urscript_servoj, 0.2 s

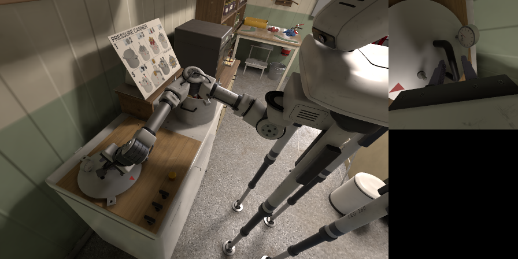R joints 7 104 -104 99 -123 78 10, 794 335 920, 70 0 -72, 72 0 70, 38. Torso joints 612. Base. Camera 380 608 1528, 20 -69 -69, -93 -36 9
servoj([0.1282, 1.8135, -1.8151, 1.7257, -2.1528, 1.3593, 0.1735])
rq_move(168)
set_torso([0.612])
set_base([0.000, 0.000, 0.0000])

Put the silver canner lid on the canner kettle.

servoj([0.1286, 1.8140, -1.8146, 1.7265, -2.1526, 1.3596, 0.1737])
rq_move(255)
